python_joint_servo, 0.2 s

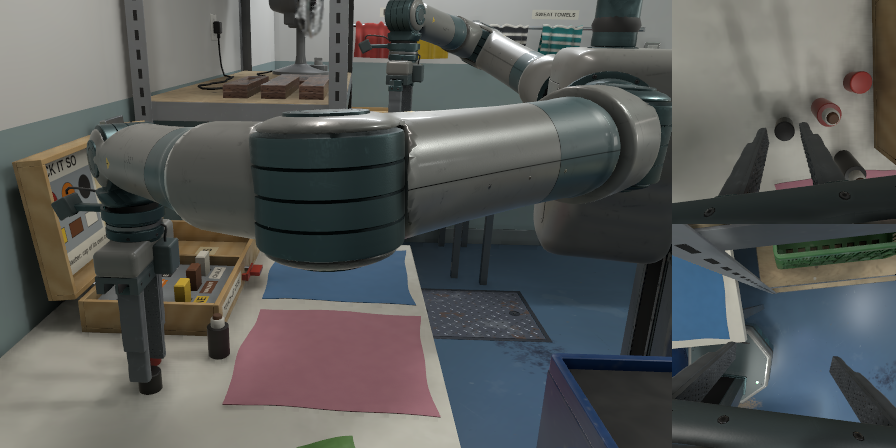R joints 115 64 -91 131 -68 98 -111, 418 -313 219, 0 0 -100, 0 -100 0, 128. L joints 93 61 -97 99 90 -85 51, 596 421 42, 0 0 -100, 24 -97 0, 43. Torso joints 609. Base. Camera 201 959 426, 26 -92 -31, -96 -28 1
right.servo_j([2.014, 1.121, -1.597, 2.292, -1.178, 1.719, -1.943])
right.gripper.move(0.128)
left.servo_j([1.621, 1.066, -1.702, 1.722, 1.577, -1.479, 0.894])
left.gripper.move(0.043)
torso.move(0.609)
base.move(0.000, 0.000, 0.000)

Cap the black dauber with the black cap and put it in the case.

left.servo_j([1.582, 1.064, -1.709, 1.719, 1.551, -1.438, 0.896])
base.move(0.000, 0.000, -0.001)
